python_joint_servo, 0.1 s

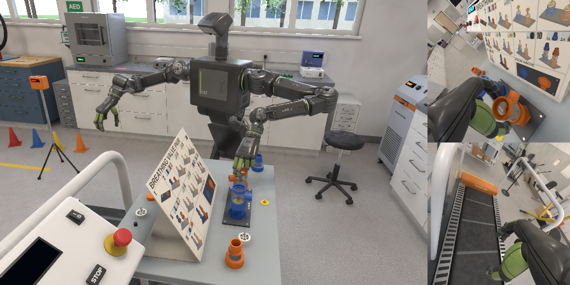R joints 22 68 -14 120 -128 79 -137, 454 -363 181, 1 3 -100, 99 -15 1, 64, tips 15 7 124, 24 86 126, 6 86 125, -10 41 66, -22 39 59. L joints 69 82 -84 130 47 -60 61, 407 316 129, -2 1 -100, -100 -3 2, 56, tips 15 -11 124, 24 -82 125, 6 -82 125, -10 -40 66, -21 -39 60. Torso joints 459. Base. Camera 1289 674 692, -79 -44 -43, -50 87 3
right.servo_j([0.376, 1.188, -0.242, 2.096, -2.232, 1.371, -2.397])
right.gripper.move(0.064)
right.move_thumb(0.015, 0.007, 0.124)
right.move_index(0.024, 0.086, 0.126)
right.move_middle(0.006, 0.086, 0.125)
right.move_ring(-0.010, 0.041, 0.066)
right.move_little(-0.022, 0.039, 0.059)
left.servo_j([1.213, 1.436, -1.468, 2.272, 0.816, -1.049, 1.066])
left.gripper.move(0.056)
left.move_thumb(0.015, -0.011, 0.124)
left.move_index(0.024, -0.082, 0.125)
left.move_middle(0.006, -0.082, 0.125)
left.move_ring(-0.010, -0.040, 0.066)
left.move_little(-0.021, -0.039, 0.060)
torso.move(0.459)
base.move(0.000, 0.000, 0.000)

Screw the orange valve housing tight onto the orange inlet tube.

right.servo_j([0.377, 1.188, -0.242, 2.096, -2.231, 1.371, -2.398])
right.move_ring(-0.010, 0.041, 0.065)
right.move_little(-0.021, 0.039, 0.059)
left.servo_j([1.198, 1.300, -1.442, 2.303, 0.703, -1.430, 1.533])
left.gripper.move(0.051)
left.move_thumb(0.015, -0.015, 0.124)
left.move_index(0.024, -0.080, 0.125)
left.move_middle(0.006, -0.080, 0.125)
left.move_little(-0.022, -0.040, 0.059)
